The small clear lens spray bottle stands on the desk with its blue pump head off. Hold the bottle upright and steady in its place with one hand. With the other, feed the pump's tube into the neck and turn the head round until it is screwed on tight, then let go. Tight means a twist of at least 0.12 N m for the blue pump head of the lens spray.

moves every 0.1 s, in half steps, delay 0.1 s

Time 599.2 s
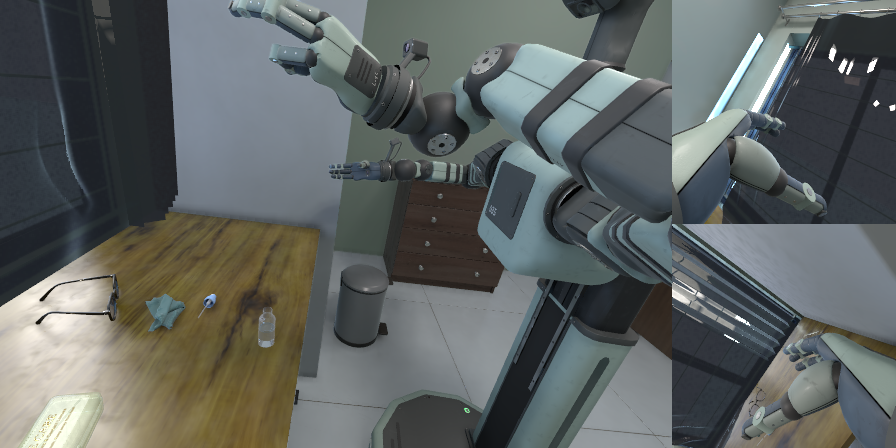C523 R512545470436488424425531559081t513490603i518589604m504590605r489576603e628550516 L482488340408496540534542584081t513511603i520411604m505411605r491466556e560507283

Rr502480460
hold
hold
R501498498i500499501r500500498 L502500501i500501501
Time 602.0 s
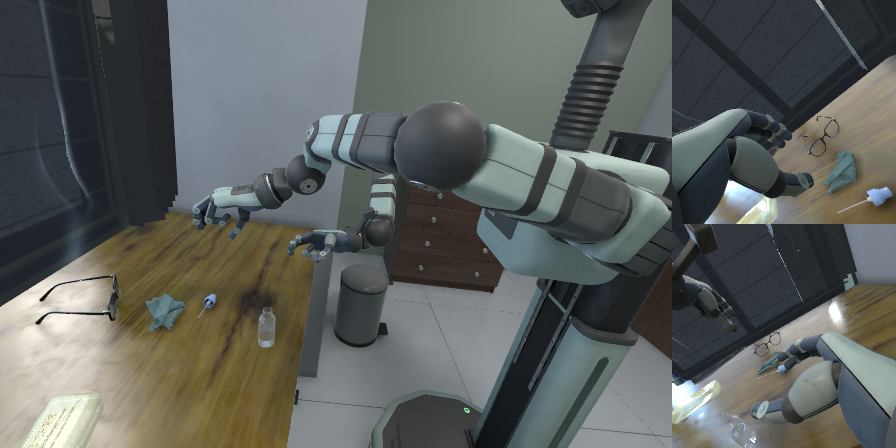C523 R493582397452519414413504550055t513505605i520573605m505573605r491534556e543537478 L452567385465593504593535514044t513489605i520432605m505432605r491466555e529509333

R486562452509496502500 L476600529477506481500
R485554458506498500500 L480594519482504484500
R488540468504500499500 L486574510486504487500
R492526475504500499500 L493554504490502492500
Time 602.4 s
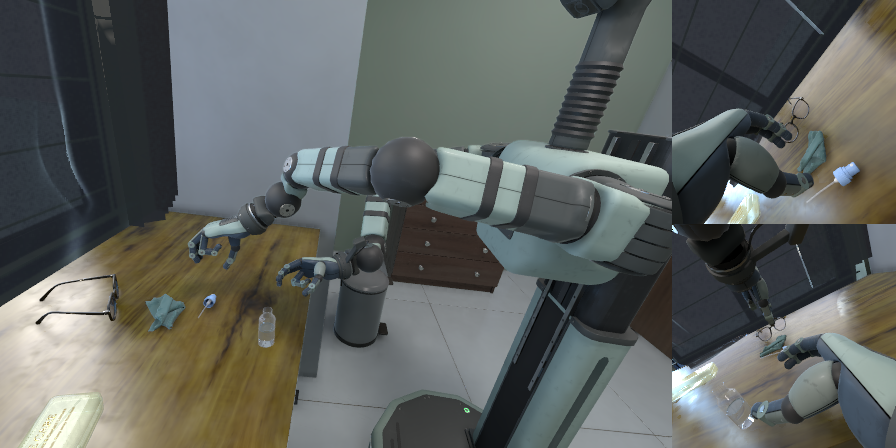C523 R489594387454522414412501548055t513505605i520573605m505573605r491534556e541546467 L447586390477597491597524506044t513489605i520432605m505432605r491466555e527521353

R495512487 L498528499495502497500
hold
hold
R504498499
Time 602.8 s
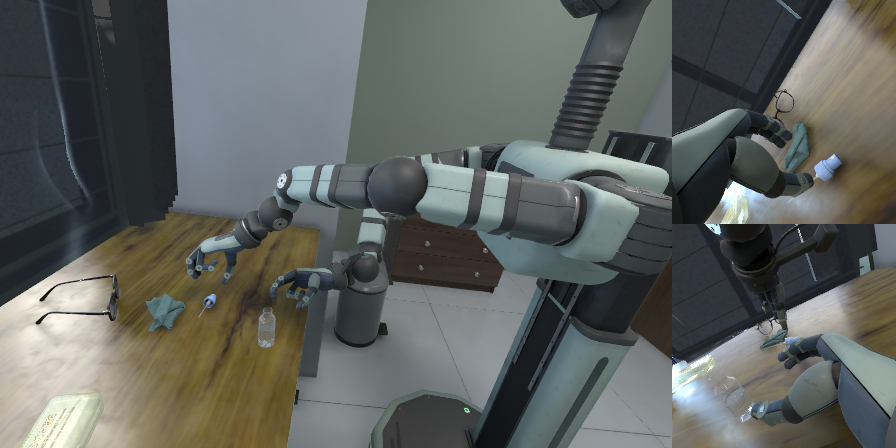C523 R487600383454524415412500548055t513505605i520573605m505573605r491534556e541548463 L445597391482597485598519503044t513489605i520432605m505432605r491466555e528527359

hold
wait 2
R504498499 L505496497
hold
hold
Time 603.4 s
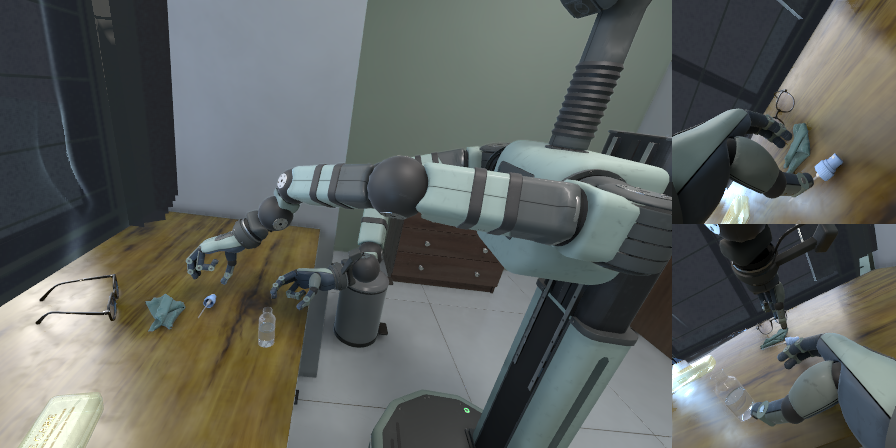C523 R488600383454524415412500548055t513505605i520573605m505573605r491534556e541548464 L445596391482597486598519503044t513489605i520432605m505432605r491466555e528526358

hold
L503514497t500498500i500502500m500502500
L504528493500502500500t500491499i500504500m500504499
L504544491t500499500i500501500m500501500
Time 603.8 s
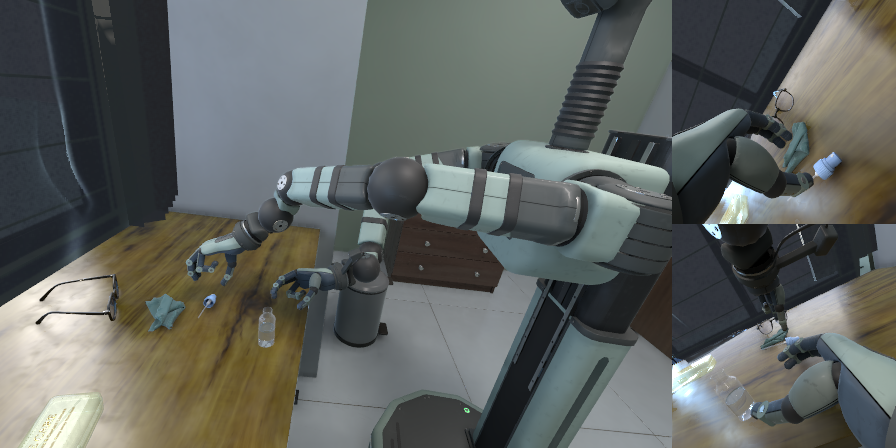C523 R488600383454524415412500547055t513505605i520573605m505573605r491534556e541548463 L446598391482597486598519503042t513488605i520433605m505433605r491466555e528527358

L502550491500502500500t500501500m500501500
L500542494i500499500
L501530496
L501522496
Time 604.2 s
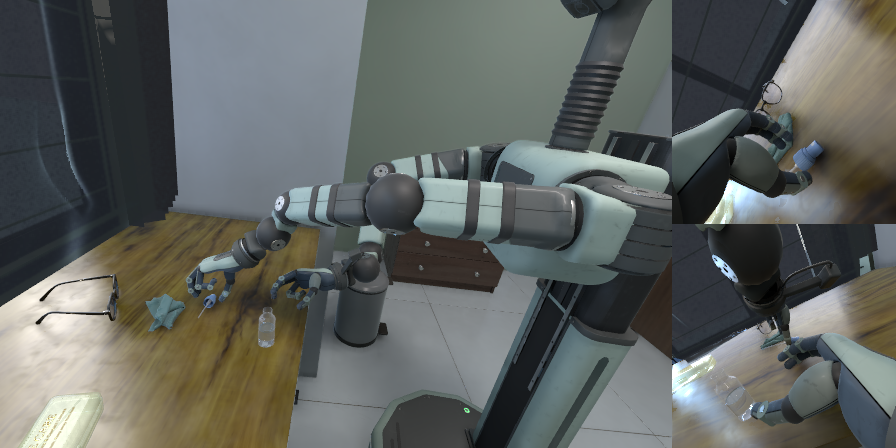C523 R488600383454525415412500548055t513505605i520573605m505573605r491534556e541548463 L445607389482597486598519501040t513487604i520434605m505435605r491466555e528533358

R504498499 L501518496
hold
hold
L504500499
hold
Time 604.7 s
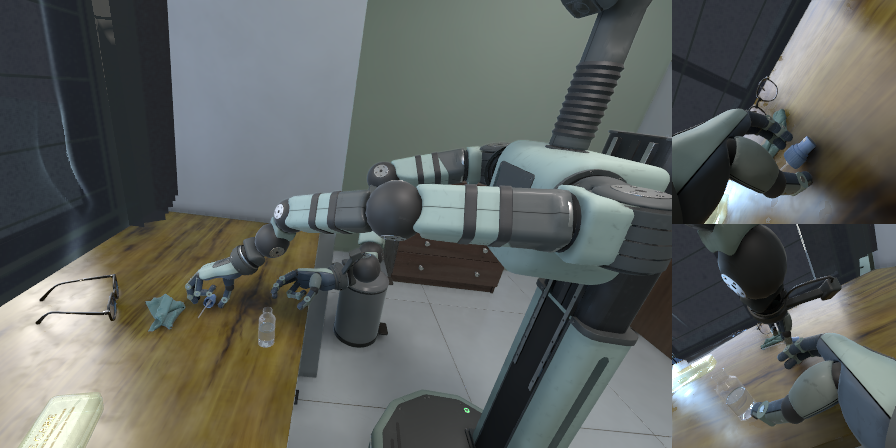C523 R488600383454524415412500548055t513505605i520573605m505573605r491534556e541548463 L445610389482597486598519501040t513487604i520434605m505435605r491466555e529536360

L504500499500502500500t500498500i500502500m500501500
L502502500t500495500i500505500m500505500
L500502498500502500500t500492500i500508500m500508500
L500502500t500489500i500510500m500511500
L500502498m500505500
